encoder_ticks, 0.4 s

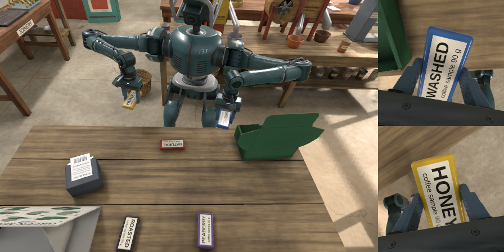R joints 108 63 -96 128 98 -91 65, 363 -233 145, 9 -1 -100, 0 -100 1, 58. L joints 120 63 -110 129 -79 85 -116, 358 234 146, 8 -1 -100, 0 -100 1, 58. Torso joints 313. Base. Camera 1071 223 828, -66 -15 -73, -26 96 5
3278,2763,950,3509,3160,1016,2793,58,3412,2761,801,3515,1150,3016,729,58,313,0,0,2048

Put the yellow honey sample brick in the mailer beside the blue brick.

3278,2762,951,3509,3161,1016,2793,55,3412,2761,801,3515,1150,3016,728,55,313,-12,56,2091
